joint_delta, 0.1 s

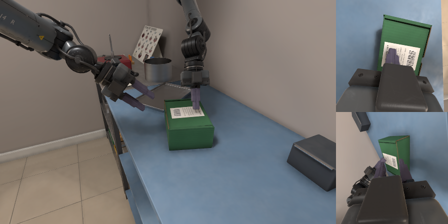R joints -44 28 -63 105 60 -2 101, 92 -113 171, 76 9 -64, -64 -7 -77, 40. L joints 37 27 -101 94 -24 -31 43, 256 -29 109, 5 -46 -89, -99 -11 0, 0. Torso joints 743. Base. Camera 182 -647 425, -4 88 -48, 100 3 -2

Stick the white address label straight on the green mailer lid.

R501500500500500500500500 L477505487520532477483500 B500500500
